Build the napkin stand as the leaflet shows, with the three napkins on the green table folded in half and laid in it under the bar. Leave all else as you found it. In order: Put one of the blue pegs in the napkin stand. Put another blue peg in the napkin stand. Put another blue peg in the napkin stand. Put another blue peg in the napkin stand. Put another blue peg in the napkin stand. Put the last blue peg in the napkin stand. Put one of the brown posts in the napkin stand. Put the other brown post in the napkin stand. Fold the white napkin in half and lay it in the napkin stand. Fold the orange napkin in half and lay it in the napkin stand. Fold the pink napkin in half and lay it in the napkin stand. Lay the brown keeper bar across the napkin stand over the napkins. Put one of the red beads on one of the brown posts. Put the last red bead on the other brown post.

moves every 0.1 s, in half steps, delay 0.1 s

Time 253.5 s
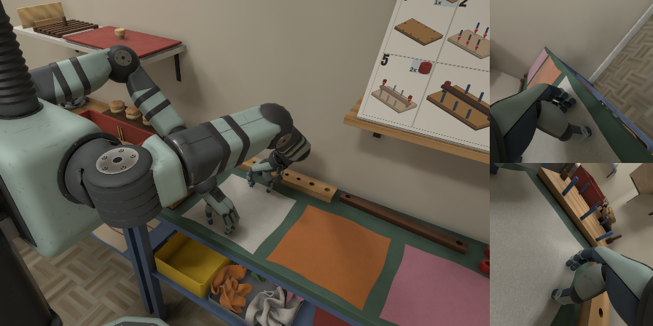C536 R515671456500600501416500555046t513508604i520566605m505568605r492534555e514580394 L487671413500600500417500555047t512493605i518435605m503431605r490434602e425570451

Rt500501500i500495500m500495500 Li500505500r500505500
Ri500495500m500495500 Lt500499500r500505500
Ri500494500m500495500 Li500506500r500505500
Rt500501500m500495500 Lt500496500i500503500r500499500
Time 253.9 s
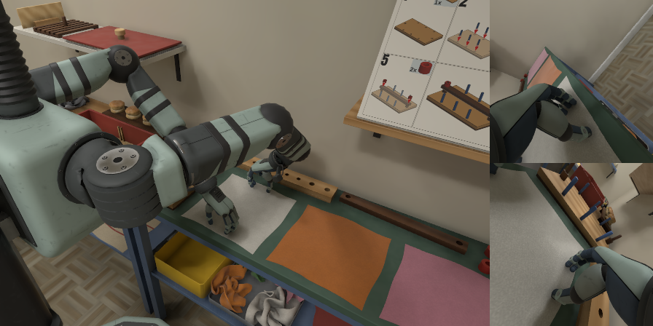C536 R515671457500600501416499555043t513507604i520563606m505563605r492534555e514581394 L487671413500600500417501555047t512493605i518436606m503432605r490441602e425571451

Ri500498500m500495500 Lt501480498i500512498m500505499r500498500
Rm500495500 Lt503465492i499520494m500510498r500499500
Rm500495500 Lt504459486i499526492m500514497r500502500
Rm500495500 Lt504462484i500520492m500513497r500506500
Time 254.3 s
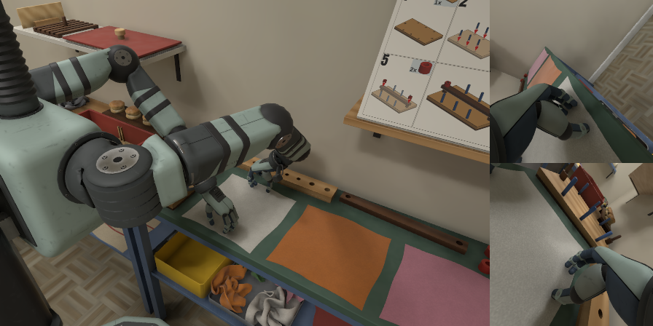C536 R515671457499600501416499555039t513508604i520562606m505557605r492534555e514581394 L486671413500600500416500555016t514474602i517450602m503439604r490440602e425571451

Rm500495500 L499502499t502480490i500514495m500512498r500508500
R499508496m500495500 Li499516494m500509499r500508500
Rm500495500 L496502499t502485493i497517494m500507499r500507500
R500506494m500494500 L497504500t503483491i498519492m501507498r500506500
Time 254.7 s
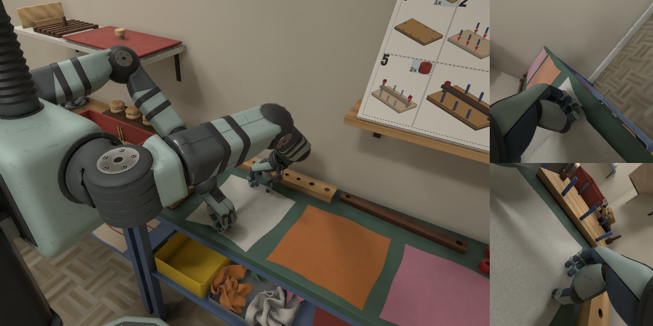C536 R515671457499600501416499555037t513508604i520562606m505552606r492534555e514581394 L486671413500600500417500555000t514460598i519453603m503451602r490449602e425571451

Rt500505500i499497499m500498499 L496506499t503482490i497520491m501507498r500506500
Rt501521497i499489498m499491496r500500499 Lt503481489i497521490m501507498r500505500
Rt503535491i498483495m499485492r500500497 Lt504480489i498522490m500507498r500504500
R497506497t504542484i498480493m499482490 Lt504479488i498523489m500507497
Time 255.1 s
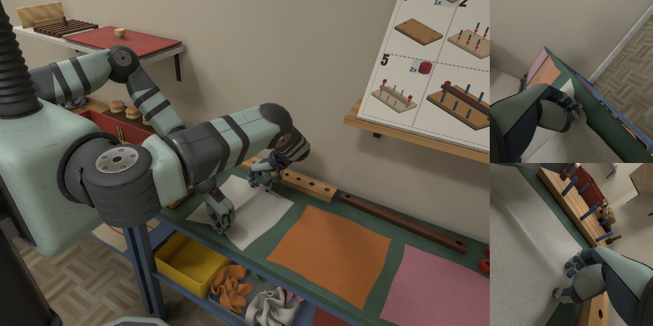C536 R515671456500600500417500555022t512515604i520555605m505546603r492534555e514581394 L486671413500600500417500555000t513460599i518454604m504454603r490456602e425571451

Rt504532486i498484494m499485493 L497506500t504478487i498523489m500508497r500502500
R497502500i498488496m499487494r500500498 L497506500i497524488r500502500
R499502499i498487496m499487494r500500498 L497504500t504477486r500502500
R499504499t502523488i498486495m499487493r500500498 Lt504476486i497525488m500508496r500502500
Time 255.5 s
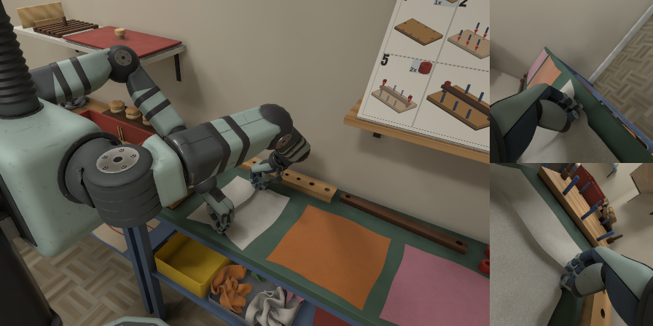C536 R515672456500600500416500555000t514534601i518545602m504537601r492534552e514581394 L486671413500600500417500555000t513461600i518455605m504455604r490458603e425570451

R501506499t503525486i499485494m498486492r500500498 Li497525487
Rt503527485i499484493m498485491r500500498 Lt504475485i497525487m501509496r500502500
Rm498485491r500500498 Lt505474484i497526486
Rt503529484i499484493r500501498 L497508500
